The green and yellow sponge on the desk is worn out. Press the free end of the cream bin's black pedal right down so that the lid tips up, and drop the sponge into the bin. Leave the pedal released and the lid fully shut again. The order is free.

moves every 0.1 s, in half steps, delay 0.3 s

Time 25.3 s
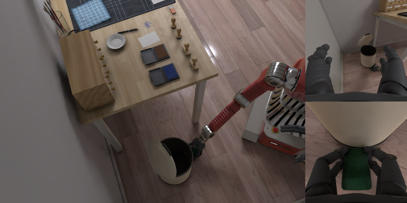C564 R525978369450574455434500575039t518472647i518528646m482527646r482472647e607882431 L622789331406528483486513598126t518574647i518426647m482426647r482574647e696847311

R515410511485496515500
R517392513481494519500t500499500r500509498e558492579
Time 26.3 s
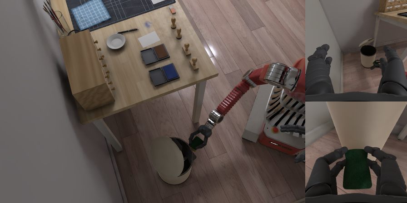C564 R529925373437537432426500568039t518472647i518528647m482528647r482473647e622873466 L622789331406528483486513598126t518574647i518426647m482426647r482574647e696847311

R388468415513498489500
R424470444517500487500
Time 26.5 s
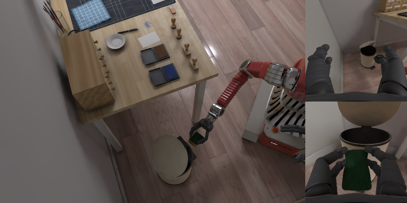C564 R528897372438515423422500563039t518472647i518528647m482528647r482473647e617865477 L622789331405528483486514598126t518574647i518426647m482426647r482574647e696847311

R454472467515500489500
R473482482511500491500r500507498
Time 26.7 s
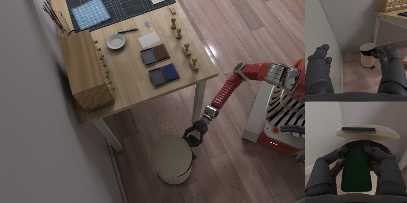C564 R519890365439512422421500562040t518472647i518528647m482527646r482473646e606869468 L622789331406528483486513598126t518574647i518426647m482426647r482574647e696847311

R487486491506500494500
hold
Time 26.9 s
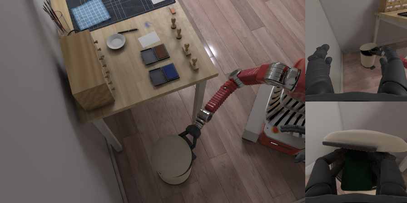C564 R507886356440521423421501562039t518472647i518527646m482527646r482473646e600872459 L622789331406528483486513598126t518574647i518426647m482426647r482574647e696847311

R500496500
Rr500508499
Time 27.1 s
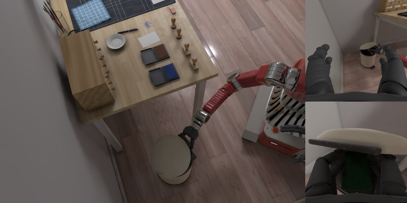C564 R504885353441527424421501562038t518472647i518527646m482527646r482473646e598873456 L622789331406528483486513598126t518574647i518426647m482426647r482574647e696847311

Rt500498500i500504500m500494499r500505499
Rt500494500i500509500m500499499r500501499
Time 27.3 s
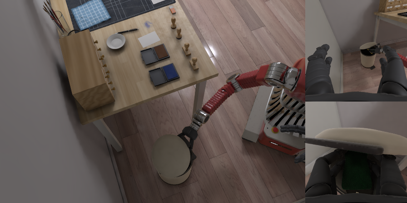C564 R504884353441528424421501562038t518472647i518527646m482527646r482472646e597873455 L622789331406528483486513598126t518574647i518426647m482426647r482574647e696847311

Rt500491500i500514500m500504499r500497499
Rt500490500i500518500m500508500r500493500
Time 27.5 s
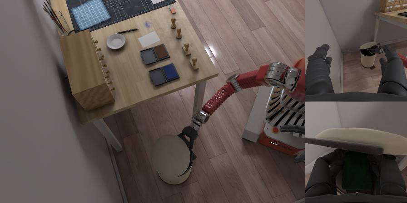C564 R504884353441528424421501562038t518472647i518527646m482527646r482472646e597873455 L622789331406528483486513598126t518574647i518426647m482426647r482574647e696847311

Rt500489500i500520500m500511500r500489500
Rt500489500i500522499m500514500r500486500
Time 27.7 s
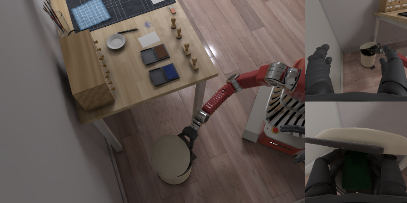C564 R504884353441528424421501562042t518470647i518528646m482529646r482470647e597873455 L622789331406528483486513598126t518574647i518426647m482426647r482574647e696847311

Rt500489500i500522498m500517499r500483499
Ri500518497m500510500r500490500
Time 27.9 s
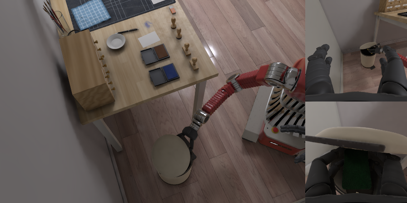C564 R504884353441528424421501562057t518463647i518536646m482534646r482465646e597873455 L622789331406528483486513598126t518574647i518426647m482426647r482574647e696847311

Rr500496500
Ri500505499
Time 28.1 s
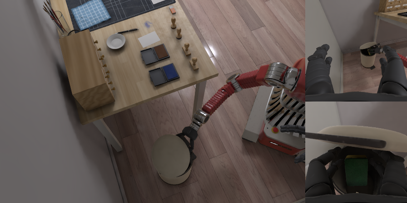C564 R504884353441528424421501562080t518455647i518550646m482544646r482456647e597873455 L622789331406528483486513598126t518574647i518426647m482426647r482574647e696847311

Ri500501500m500499500
Ri500499501
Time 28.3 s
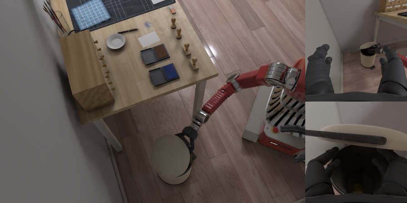C564 R504884353441528424421501562094t518450647i518560645m482552646r482448646e597873455 L622789331406528483486513598126t518574647i518426647m482426647r482574647e696847311

Ri500497501
Ri500495501
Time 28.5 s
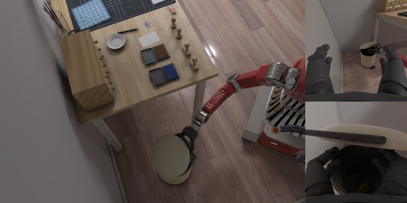C564 R504885353441528424421501562096t518449647i518561645m482552646r482448646e597873455 L622789331406528483486513598126t518574647i518426647m482426647r482574647e696847311

Ri500494501
Ri500492501
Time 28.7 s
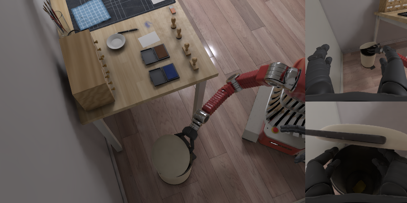C564 R503884353441528424421501562095t518449647i518561645m482551646r482448646e597873455 L622789331406528483486513598126t518574647i518426647m482426647r482574647e696847311

Ri500492501
Ri500493501
Ri500494501
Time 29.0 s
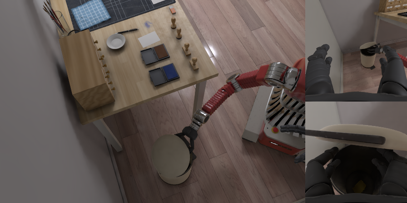C564 R503884353441528424421501562092t518449647i518558646m482551646r482448646e597873455 L622789331406528483486513598126t518574647i518426647m482426647r482574647e696847311

Ri500495501
hold
